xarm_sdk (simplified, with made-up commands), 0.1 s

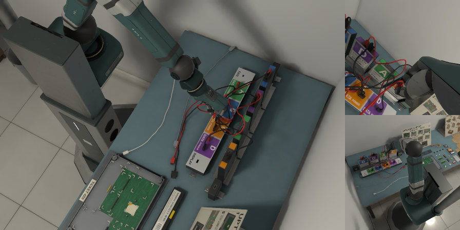R 41 -535 237, -6 0 -100, 2 -100 0, 0, tips 13 38 124, 17 55 126, 7 45 62. Base. Camera -507 -782 1431, 35 28 -89, 49 -87 -7
arm.set_servo_cartesian([40.5, -534.6, 236.6, 179.9, 3.5, 1.2])
arm.set_gripper_position(0)
arm.move_thumb(13.1, 38.4, 124.0)
arm.move_index(17.3, 55.3, 125.8)
arm.move_middle(6.7, 45.3, 62.3)
base.move(0.0, 0.0, 0.0)

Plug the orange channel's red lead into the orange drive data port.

arm.set_servo_cartesian([40.5, -534.9, 236.9, 179.9, 3.5, 1.2])
arm.move_thumb(16.8, 51.5, 119.7)
arm.move_index(18.9, 41.4, 120.5)
arm.move_middle(6.7, 45.4, 62.2)
base.move(-14.4, 0.0, 0.0)
